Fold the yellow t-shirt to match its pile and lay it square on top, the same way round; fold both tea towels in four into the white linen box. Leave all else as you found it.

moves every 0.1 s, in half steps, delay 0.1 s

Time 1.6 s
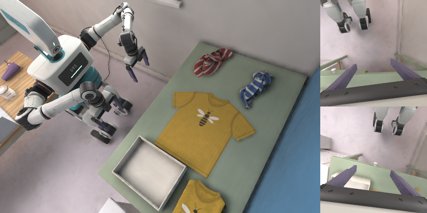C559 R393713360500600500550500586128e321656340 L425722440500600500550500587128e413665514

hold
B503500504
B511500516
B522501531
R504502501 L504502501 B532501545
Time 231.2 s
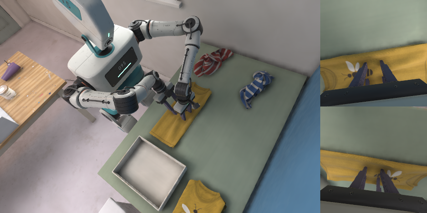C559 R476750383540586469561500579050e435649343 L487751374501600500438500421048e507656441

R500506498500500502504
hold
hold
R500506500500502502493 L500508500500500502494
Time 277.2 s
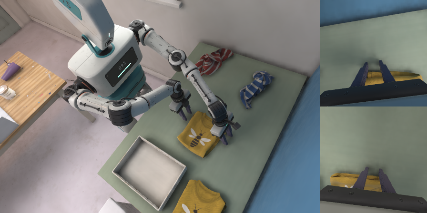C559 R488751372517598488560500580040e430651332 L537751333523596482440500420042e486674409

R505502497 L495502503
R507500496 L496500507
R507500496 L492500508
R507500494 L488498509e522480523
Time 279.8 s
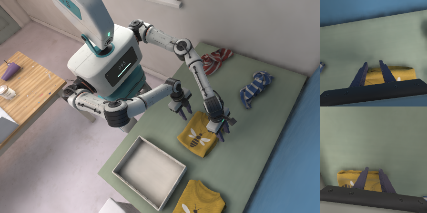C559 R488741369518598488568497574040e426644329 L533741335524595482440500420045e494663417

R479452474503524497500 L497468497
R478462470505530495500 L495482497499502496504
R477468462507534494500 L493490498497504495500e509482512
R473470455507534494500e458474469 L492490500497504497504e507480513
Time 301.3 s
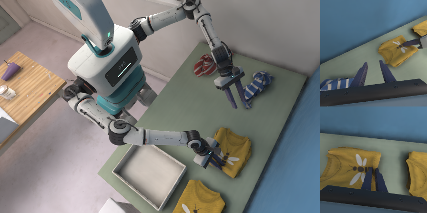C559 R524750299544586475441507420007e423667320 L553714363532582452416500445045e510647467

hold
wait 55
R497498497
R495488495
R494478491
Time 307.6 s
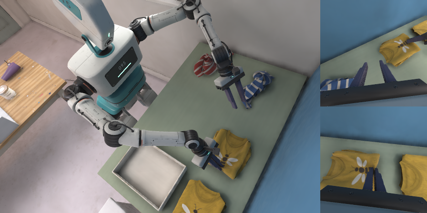C559 R521741296544586475441507420004e420662316 L553715363532582452416500445045e510647467

R490468484500500502500
R488470482
R485472479
R484474477
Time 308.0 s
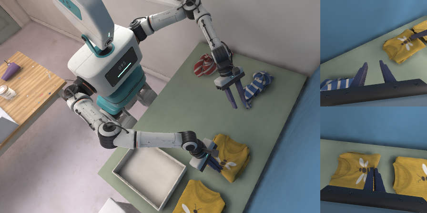C559 R519735292543587475441507420004e416658314 L553715363532582452416500445045e510647467

R484476475
R487482480
R490488484
R494494493
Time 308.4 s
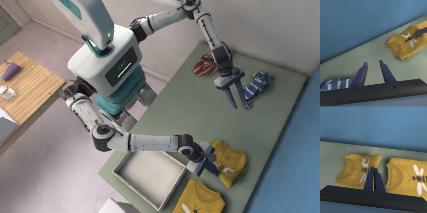C559 R516731287543587475441507420004e413656311 L553715363532582452416500445045e510647467

hold
R500500500
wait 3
R496496493
R490490486e491486496
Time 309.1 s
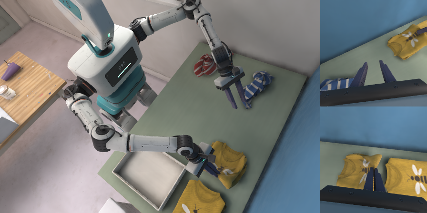C559 R515730287543587475441507420004e413656311 L553715363532582452416500445045e510647467

R485484479e484484492
R481482474
R478484470500500500500
R478484468
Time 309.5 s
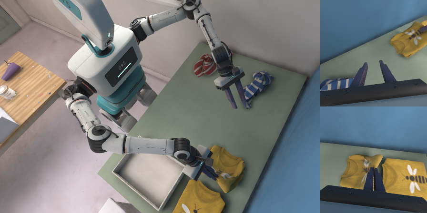C559 R512727282543587475441507420004e409653308 L553715363532582452416500445045e510647467

R478486470
R480490470
R480494470
R478496470
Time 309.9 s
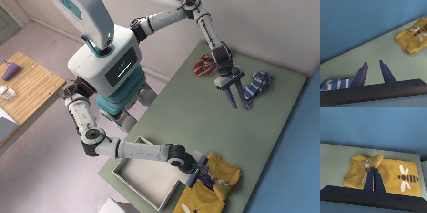C559 R507724275543587475441507420004e405653305 L553715363532582452416500445045e510647467

R476496469
R478498468
R478498468
R478500468
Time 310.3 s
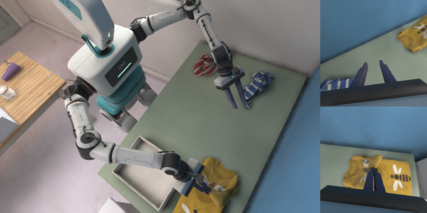C559 R502724268544587475441507420004e400653303 L553715363532582452416500445045e510647467

R476498467
R478500468
R482500476
R488500482
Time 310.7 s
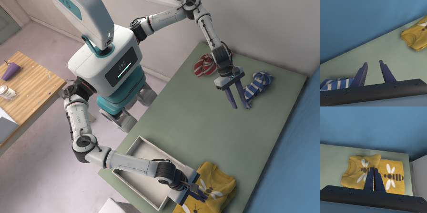C559 R497724261544587475441507420004e397654301 L553715363532582452416500445045e510647467

R494500491
R497500497
hold
hold
hold
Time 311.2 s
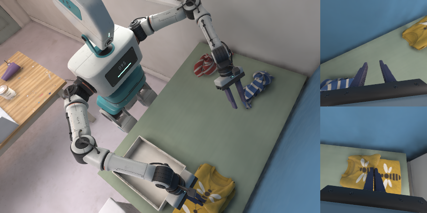C559 R496724259543587475441507420004e396655301 L553715363532582452416500445045e510647467

R497500495
R491502488
R485506481
R484510475
R482510476
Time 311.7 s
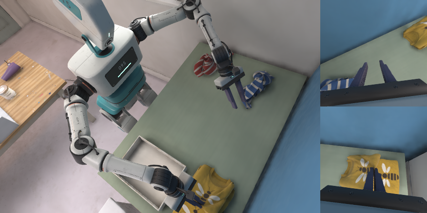C559 R494724256543587475441507420004e395656300 L553715363532582452416500445045e510647467

R482510476
R482512476
R484514477
R484514477498500500500
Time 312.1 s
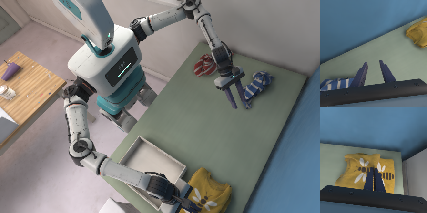C559 R490727250543587475441507420004e393658299 L553715363532582452416500445045e510647467

R484512477
R482514478496502501500
R482518478497500503500
R485522479497500503500
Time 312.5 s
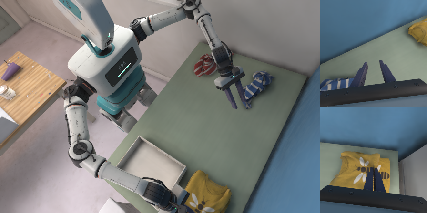C559 R486730245543586473440505420004e392660298 L553715363532582452416500445045e510647467

R485522481497500503500
R485522479495500503500
R485522481497500503500
R488518486497500503500
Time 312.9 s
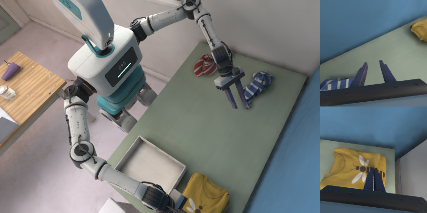C559 R483735241541587471440501420004e391663298 L553715363532582452416500445045e510647467

R491512490
R494508493
hold
hold
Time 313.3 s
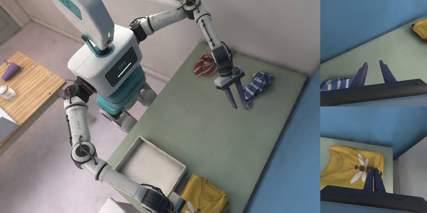C559 R481737239540587470440500420004e391664298 L553715363532582452416500445045e510647467

R500502500
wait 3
R497504497
R492506492
R487508489
R485508487
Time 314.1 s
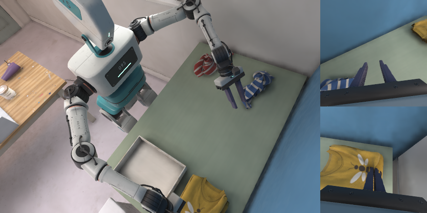C559 R480738238540587470441500420004e391664297 L553715363532582452416500445045e510647467

R485510487
R487510489
R492508492
hold
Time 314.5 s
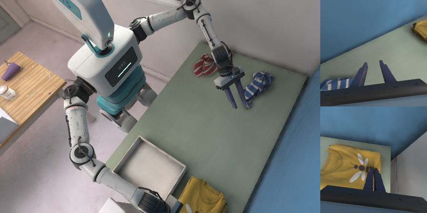C559 R478739236541586470441501420004e389665297 L553714363532582452416500445045e510647467

hold
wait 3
R495506497499500502510
R495506495497500505509
R494506493495500505500
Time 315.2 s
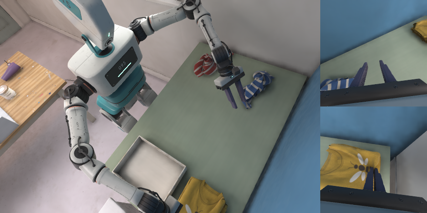C559 R478739236540586470441499420004e390665297 L553714363532582452416500445045e510647467

R494506491495500505518
R491504490495502505500
R492500492495500505513
R494500493497500503500
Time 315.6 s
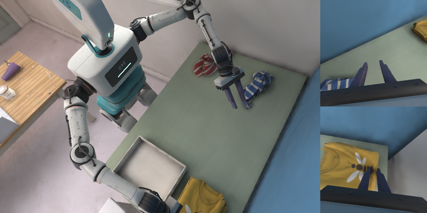C559 R476739234537587467441495420026e390664297 L553715363532582452416500445045e510647467

R493498489497500503500
R490494486
R491490488500500500503
R492486494
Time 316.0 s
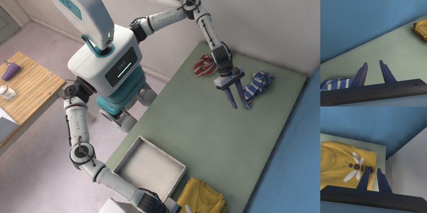C559 R475738232536587466441493420029e389664297 L553715363532582452416500445045e510647467

R496480499
R494470510
R488462519500500500504e474460494
R486456526e466460494
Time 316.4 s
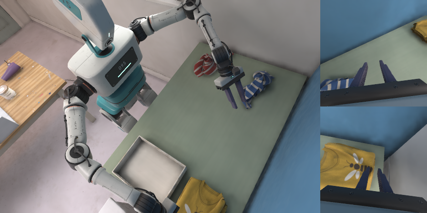C559 R473732234536586465441493420033e385659296 L553715363532582452416500445045e510647467

R487454532e464468494
R488460534e466472496
R488466534502500500503e471470499
R491468539504500499500e475474500
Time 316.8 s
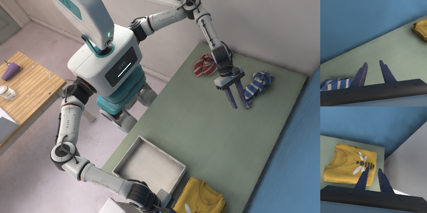C559 R470722241537586465440493420036e377652295 L553715363532582452416500445045e510647467

R494470545506500501500e478480501
R497474548506500501500e482486500
R501474553506500501503
R502476559506500499500
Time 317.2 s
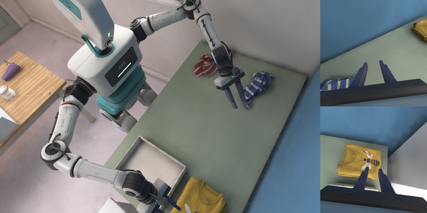C559 R469716252537588469440497420039e373648295 L553715363532582452416500445045e510647467

R502480561506500499500
R502486551
R501490537502500501500
R500494518
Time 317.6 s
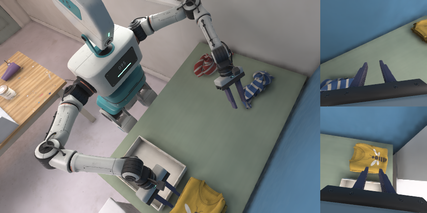C559 R469712263537588471440499420039e370645296 L553715363532582452416500445045e510647467

R501498506502500500500
hold
hold
L504506509500496502500
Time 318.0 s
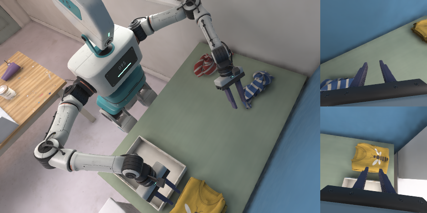C559 R469712264538588472440500420039e370645296 L553715363532582452416500445045e510647467

L509512519500492502497
L515518527500488502500e498496511
L519522535502484501500
L522524538502482500500
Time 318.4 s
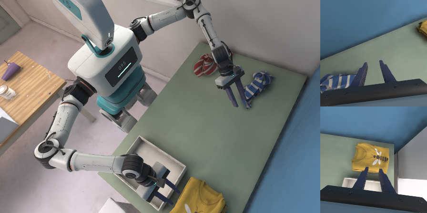C559 R469712264537588472440500420039e370645296 L556718369535582455422499438045e510647469

R500500500 L520526538502480500500
L520526538502482501500
L522524538502482501500
L522526540500482502500
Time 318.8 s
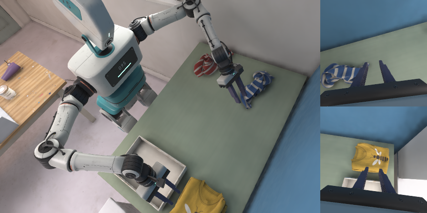C559 R469712263538588472440500420039e370645296 L561724377540583462431500427042e510648472

L519524537500482502500
L515518529502486501500
L511512520502490500500
L507508511500494500497
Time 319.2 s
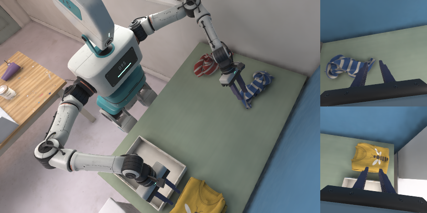C559 R469712263538588472440500420039e370645296 L564728384544584467440500420042e510649474

L501504504
L500500500500500500497
L500498500500500500497
L500498500500500500497
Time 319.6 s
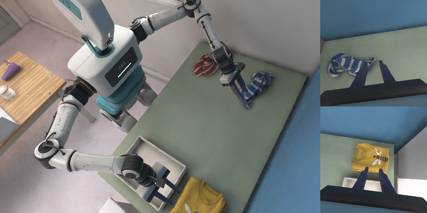C559 R469712263538588472440500420039e370645296 L564728385544584467441499420039e510650474

L500500500
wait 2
L506510492
L517524486e504506472
L526536479
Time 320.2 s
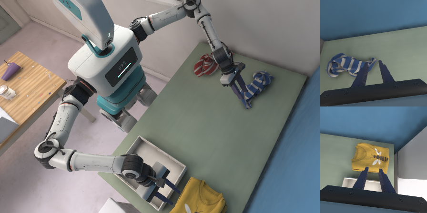C559 R469712264538588472440500420039e370645296 L565730383544584467441499420039e511650471

L529540476
L527542477
L524538480
L517536486
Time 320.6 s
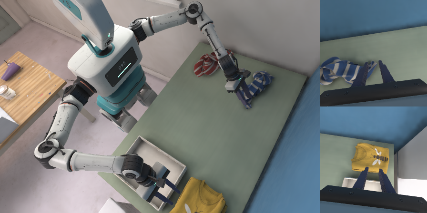C559 R469712264537588472440500420039e370645296 L572739379543584467440499420039e512657463

L512534491
L509530494
L505526495
L503524497
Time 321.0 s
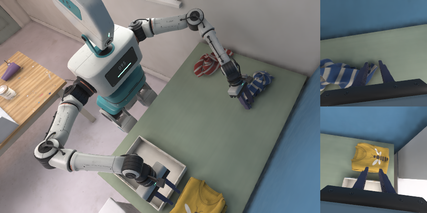C559 R469712264538588472440500420039e370645296 L574746377543584467441499420039e512661460

L504522499
L502518500
L500510498
L498510500
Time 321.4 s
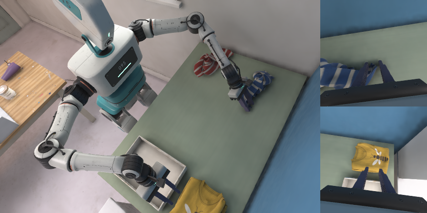C559 R469712264538588472440500420039e370645296 L575750376544584467441500420040e512663459

hold
hold
L500510500500500502495
hold
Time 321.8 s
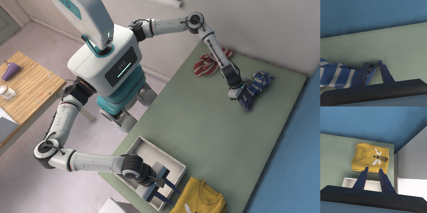C559 R469712264538588472440500420039e370645296 L575750376544583467441500419039e512663458

L498508500
hold
hold
L498508500500502502494
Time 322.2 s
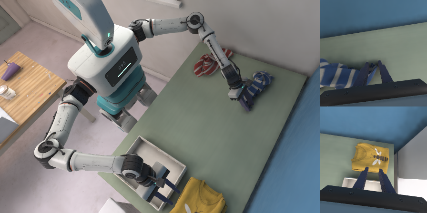C559 R469712264538588472440500420039e370645296 L575750376544583467441500419035e512663458

hold
hold
hold
L498508500500500500494
hold
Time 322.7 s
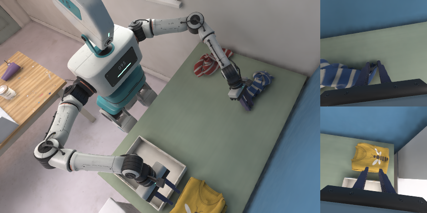C559 R469712264538588472440500420039e370645296 L575750376544583467440500420023e512663459

hold
hold
L498508500500500502494
hold
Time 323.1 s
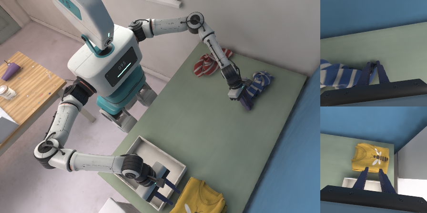C559 R469712264538588472440500420039e370645296 L575750376545583467440500420017e512663459

hold
hold
L496508501500500502494
hold
L498508500
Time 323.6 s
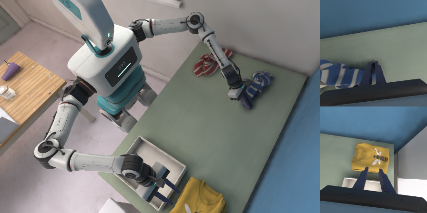C559 R469712264538588472440500420039e370645296 L575750376544583467440500420012e512663459

hold
L498508500500500502496
hold
L498508500
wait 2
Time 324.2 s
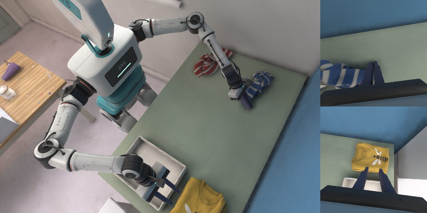C559 R469712264538588472440500420039e370645296 L575750376544583467440500420006e512663459

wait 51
L498506500
hold
L498506500500500502495
hold
hold
hold
hold
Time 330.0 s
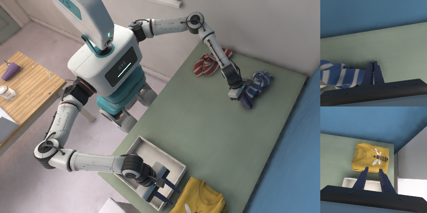C559 R469712264538588472440500420039e370645296 L575750376544584467440500420003e512663459

hold
hold
R499498502500498500500 L499496502
R499496504500496498503 L499486504e500486502
R498494509499494496500 L499468504e500478508
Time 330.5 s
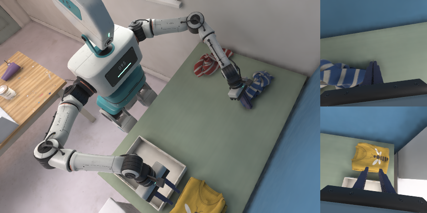C559 R469712264538588472441500419039e369645295 L575748376543584467440500420003e512662459

R497492513497492497500 L499454502e500476510
R497488515497490497500 L499450502e498472511
R499488515497490497500 L497450503500500500500
R500488516497492497500 L495448503
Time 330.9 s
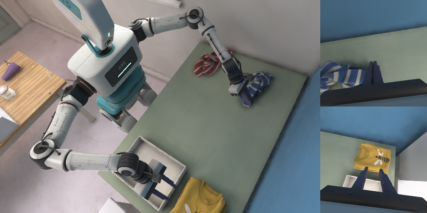C559 R469710267543586473447500415042e365645295 L574738377544584467440500420003e512656462

R498488517499492496503 L497446503
R498488517499490494500 L497446505500500498500
R498488519497488495500 L493444504497500497500
R499486521496486493500 L493440504494500493500
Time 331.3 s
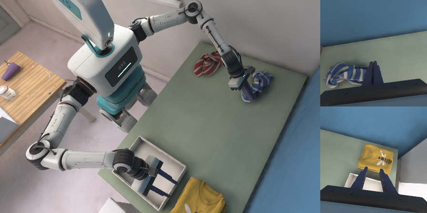C559 R468707271548584475454500411045e361646295 L573725378545583466440500420003e511651466

R502484524497484488500 L491438504491500490500e493468531
R502484524497484488500 L488436503491500490500e491466531
R502482526497482488503 L486434503493500489500
R503482528497482486500 L484432504491500490500
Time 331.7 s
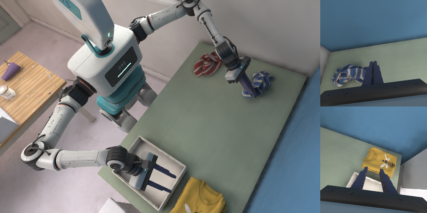C559 R469703276558579479465501406045e354648295 L571711379552577462440500420003e509644473

R503482530497484486500 L482432502491500490500
R504482532497484488500 L483430504493500489500
R504480532497482488500 L483430504493500489500
R504480532497482488500 L480430503491500490500e486476526
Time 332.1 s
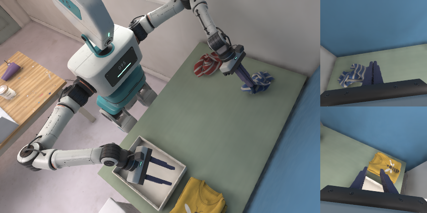C559 R469699283568572485478501402048e348650295 L567695380558569457440500420003e507640480

R504480532499484488500 L480428503491500490500e485474522
R504480532497484488500 L480428501491500490500
R504480532497484488503 L478430501491500490500
R504482532499484488500 L478432503491500490500
